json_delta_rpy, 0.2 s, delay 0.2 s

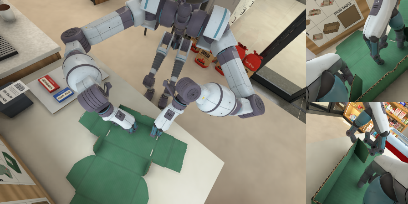R 776 -61 22, 0 0 -100, 4 100 0, 42, tips 22 15 153, 22 101 154, 9 54 93. L 725 98 51, 1 0 -100, -98 21 -1, 27, tips 24 -24 134, 25 -89 135, 9 -54 93. Base. Camera 1017 53 740, -52 -4 -85, -33 93 16

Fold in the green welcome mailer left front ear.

{"right": {"grip": 0.40}, "left": {"position": {"x": -5.0, "y": -3.6, "z": -0.8}, "rotation": {"roll": 0.1, "pitch": 0.3, "yaw": 0.1}, "grip": 0.19, "thumb": {"thumb_x": -0.1, "thumb_y": -2.4, "thumb_z": 0.0}, "index": {"index_x": -0.4, "index_y": -2.1, "index_z": -0.1}}}
